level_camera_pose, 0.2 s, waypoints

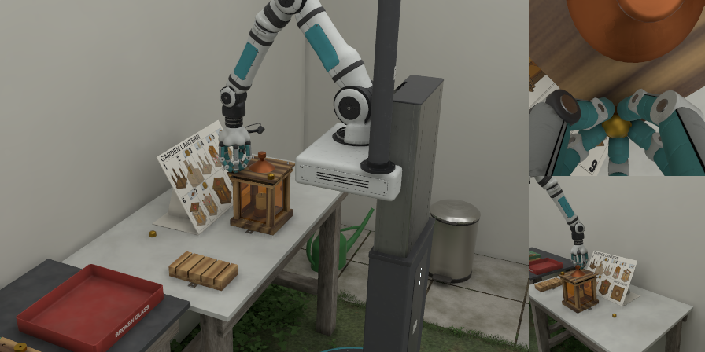R -104 852 1996, 0 100 0, -46 0 -89, 18, tips 0 -17 147, 15 -7 146, 10 13 146, -9 15 146, -16 -4 146. Base. Camera 1073, 0 41 91, 100 1 0
R474713749500600500454500411018t500500500i500500500m500500500r500500500l500500500 B500500500

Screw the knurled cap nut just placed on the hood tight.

R474713749500600500419500441004t500516491i479508487m487482486r513480485l521505487 B500501500
